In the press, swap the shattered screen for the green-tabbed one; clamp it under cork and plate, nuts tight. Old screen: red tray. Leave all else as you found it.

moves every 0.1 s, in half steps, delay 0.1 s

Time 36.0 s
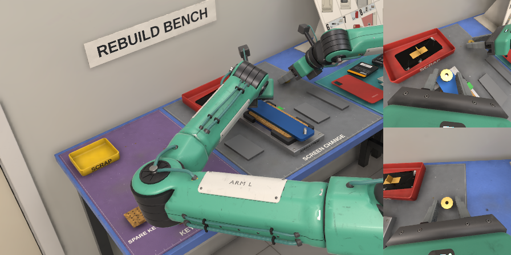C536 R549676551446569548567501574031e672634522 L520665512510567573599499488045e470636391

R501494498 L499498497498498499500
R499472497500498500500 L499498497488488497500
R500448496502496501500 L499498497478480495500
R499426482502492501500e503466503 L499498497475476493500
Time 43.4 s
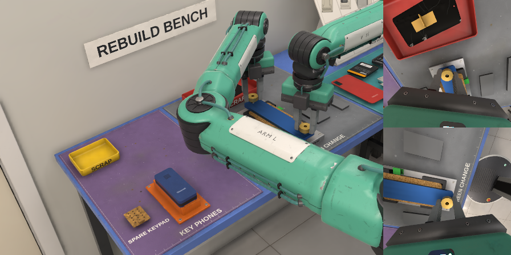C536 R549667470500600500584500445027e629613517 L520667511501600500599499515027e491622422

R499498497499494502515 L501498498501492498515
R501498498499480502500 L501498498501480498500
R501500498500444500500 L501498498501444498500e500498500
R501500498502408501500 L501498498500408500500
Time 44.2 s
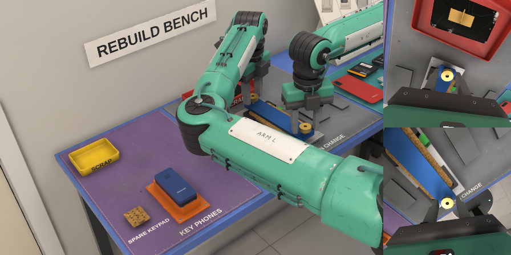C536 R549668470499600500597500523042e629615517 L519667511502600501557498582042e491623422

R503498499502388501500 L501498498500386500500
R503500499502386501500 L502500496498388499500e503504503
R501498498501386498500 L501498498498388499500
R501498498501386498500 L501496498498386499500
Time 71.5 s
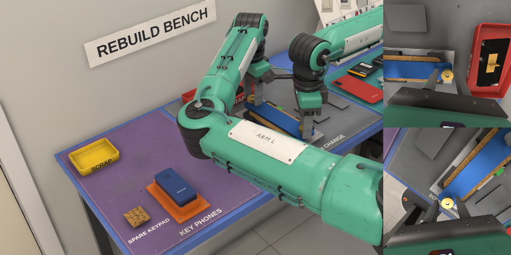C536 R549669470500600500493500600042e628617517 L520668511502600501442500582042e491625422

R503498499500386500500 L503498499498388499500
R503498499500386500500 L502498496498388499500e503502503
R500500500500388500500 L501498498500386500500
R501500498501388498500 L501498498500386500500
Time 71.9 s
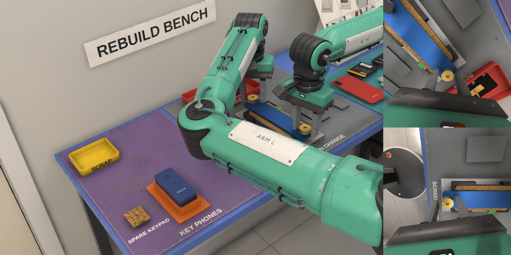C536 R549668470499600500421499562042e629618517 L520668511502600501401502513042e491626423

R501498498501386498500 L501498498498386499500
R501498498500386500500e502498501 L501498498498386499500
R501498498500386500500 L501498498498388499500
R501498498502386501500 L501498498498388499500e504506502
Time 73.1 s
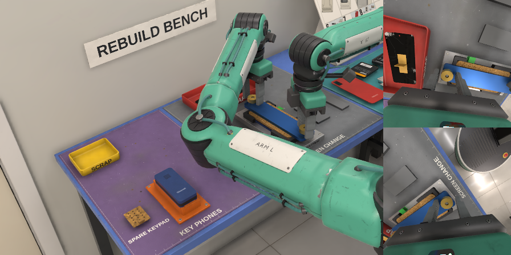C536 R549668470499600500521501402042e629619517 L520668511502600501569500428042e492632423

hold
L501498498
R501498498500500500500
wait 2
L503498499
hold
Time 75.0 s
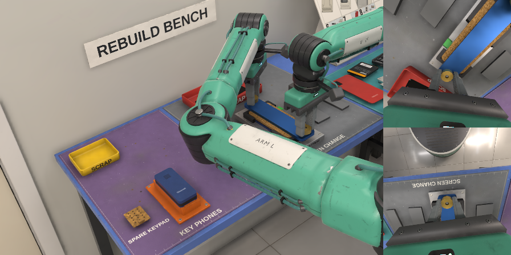C536 R549669470500600501418500443027e628619517 L520668510502600500450501413029e492629423

R502498496499608502500 L502498501503614499500e501490503
R502498496499608502500 L502498501503614499500
R500498496499608502500e500496500 L502498501504612500500
R500498496499610502500 L502498501504614500500
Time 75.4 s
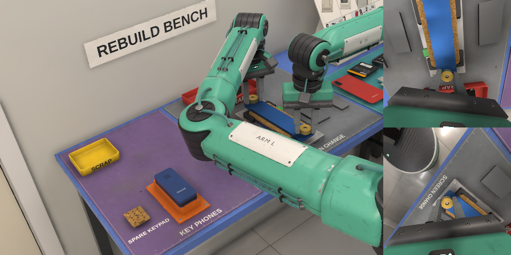C536 R549669470500600501400500509027e628619517 L520668510502600500405501469029e492627423

R500498496498608504500 L504498502503614499500e503494503
R500498496500608504500 L504498502503614499500
R500498496501608503500 L504498500503614499500
R500498496499610502500 L504498500503614499500e501492503
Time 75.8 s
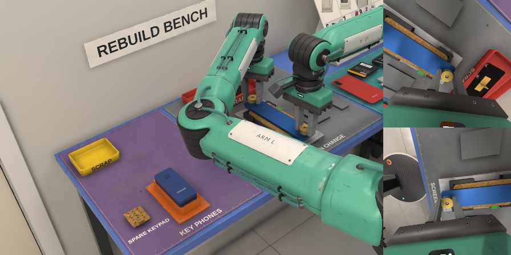C536 R549669470500600500445500583027e629618517 L519668510501600501419501559029e491626422

R500498496499608502500 L506498501501614498500
R502498496501608503500 L506498501503614499500
R501498498501608503500 L506498501503614499500
R501498498499608502500 L505498498503612499500
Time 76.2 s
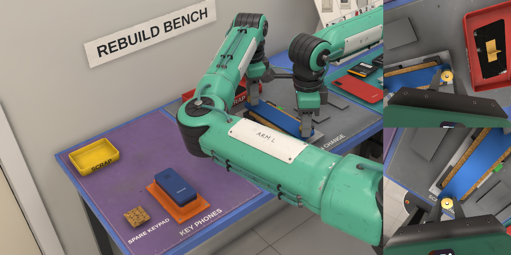C536 R549669470500600500521500598027e629618517 L520668511502600501489499599029e491624422

R501498498499610502500 L501498498502612501500e503496503
R501498498499610502500 L500498500502614501500
R501498498499612502500 L500498500502616501500
R501498498500604500500e496494498 L502498501503616499500e500494500
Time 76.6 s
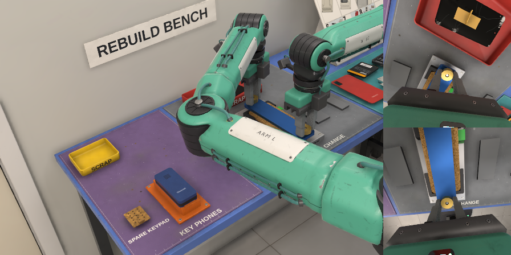C536 R549669470499600500584500555030e629617517 L520668510502600501565498576027e491624422

R501498498500568500500 L503498499503618499500
L503498499502610501500
R501498498 L503498499502570501500
L503498499501526498500
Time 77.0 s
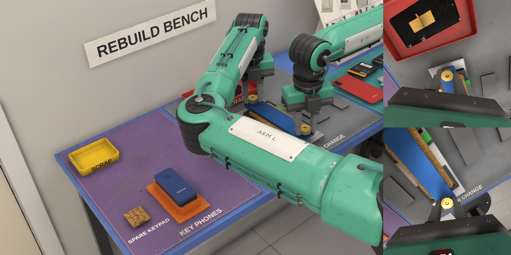C536 R549669470500600501598500518028e629616517 L520668511501600501599499513028e491623422

hold
hold
R501498498500502500500 L503498499500506500500
R501498498500512500500 L503498499500510500500
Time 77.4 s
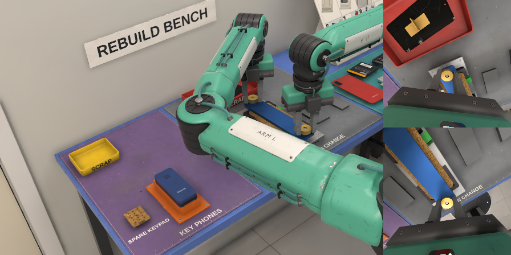C536 R549669470500600501598500518028e629616517 L520668511502600501600498503027e491623422

R501498498499544502500 L503498499501518498500
R501498498499570502500 L503498497501522498500
R501498498500556500500 L503498497500516500500
R501498498500526500500
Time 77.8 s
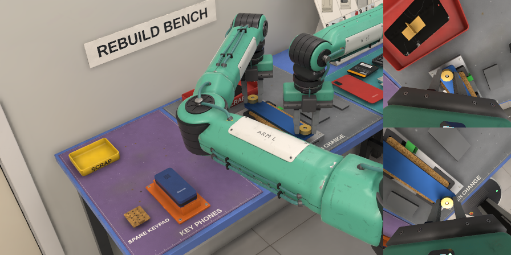C536 R549669470499600500599501485029e629616517 L520668511502600501600498492028e491623422

hold
hold
R502498501500502500531 L503498499501502498531
hold
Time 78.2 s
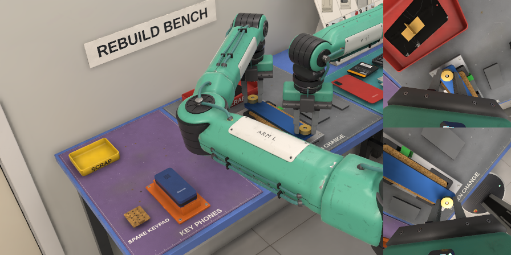C536 R549669470499600500598501480029e629616517 L520668511501600500600499491028e491623422

L503498499500502500500
R501498498500500500500
R501496498 L501494498
R502478496 L499476497502500501500
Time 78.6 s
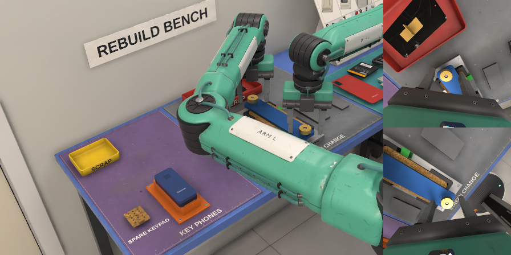C536 R549669470500600500598500479060e629616517 L520668511502600501600498490059e491623423

R501460498500500504500 L499458497504500500500e495476496
R499448497499500517500 L501446498516500499500
R500448500497500530500 L502446496528500497500
R509448504498500534500 L496444485535500496500
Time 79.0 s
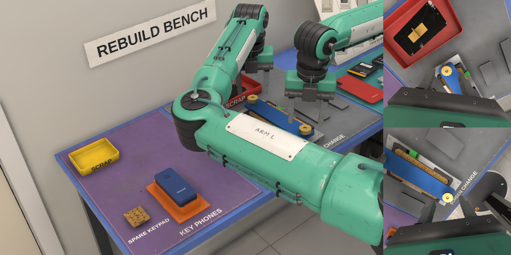C536 R549660470491600500597508479060e631613518 L520659511502600509599499490059e489619421

R521450507498500534500 L492448470536500494500
R531454510497500536500 L487456457536500494500
R536462512497500536500 L485464451535500496500
R538470513497500536500 L485472451535498496500
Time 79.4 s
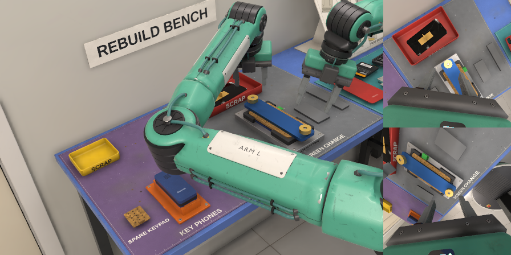C536 R553651471469595498593530479060e647613522 L518650505505595532599498490059e477619406

R534476511498500534500 L488480455535498496500
R531482510498500534500 L490484460535500496500
R524482509497500536500 L491486467535500496500
R519486506497500536500 L494488475533500495500
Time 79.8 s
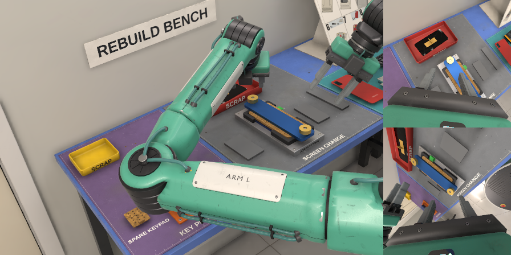C536 R561646474442582496580555478060e667619523 L514645495506581558600499491059e468624388

R514490504498500532500e569530490 L495490482531500494500
R508492502498500519500 L498492490521500497500e490516460
hold
R500498500499498502500
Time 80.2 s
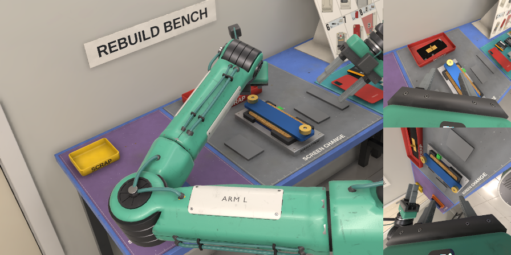C536 R563644475428569495569569477060e682625522 L513643492508569572600499491059e464630375

hold
R501500498
hold
hold
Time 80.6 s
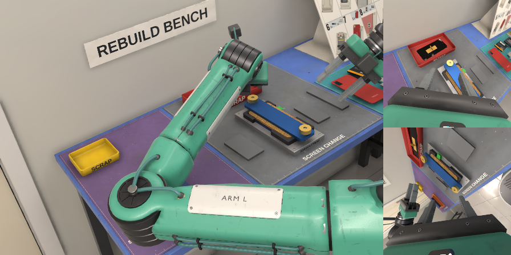C536 R563644475428569494568569477060e682625521 L513643492508569572600498491059e464629375

hold
hold
hold
hold
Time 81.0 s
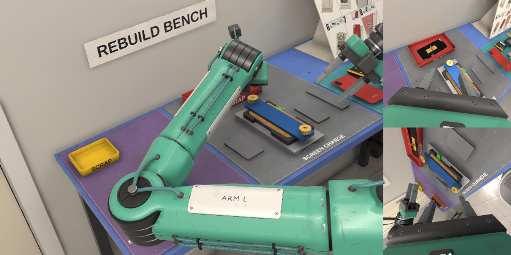C536 R563644475428569494568569477060e682625522 L513643492508569572600498491059e464629375

hold
hold
hold
hold
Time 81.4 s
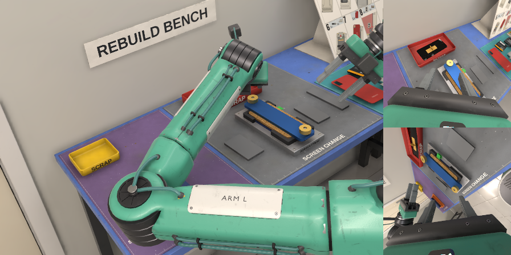C536 R563644475428569494568569477060e682625522 L513643492508569572600498491059e464629375

done
